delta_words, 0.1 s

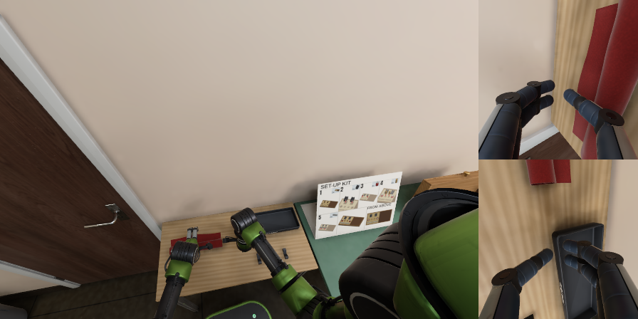R 13 901 321, -6 92 40, -13 -40 91, 14, tips 0 -16 145, 12 15 146, -12 15 146. L -205 900 337, -12 59 80, 8 81 -58, 12, tips 0 16 146, 12 -13 147, -12 -13 146. Base. Camera 1828, 0 75 66, 100 0 0

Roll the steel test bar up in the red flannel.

R away 1 close 1t500500500i500500500m500500500 L right 2 near 15 tipaway 0 close 2t500498499i500500500m500499500 B500500500
